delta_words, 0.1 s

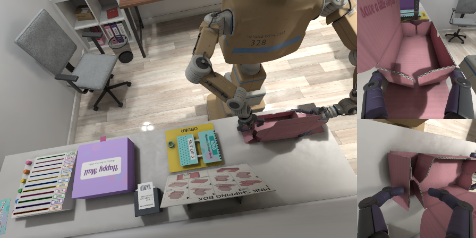R 297 910 374, 44 90 -3, 89 -43 14, 46, tips 0 -33 131, 0 30 131. L 531 933 401, -88 47 -12, -13 1 99, 126, tips 0 74 145, 0 -74 146. Base. Camera 1767, -11 89 44, 99 12 0

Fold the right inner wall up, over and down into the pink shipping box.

R right 21 up 11 away 3 tipright 3 close 5t500504499i500500500 L left 1 down 6 away 2 tipaway 0 close 10t500483506i500525507 B500500500
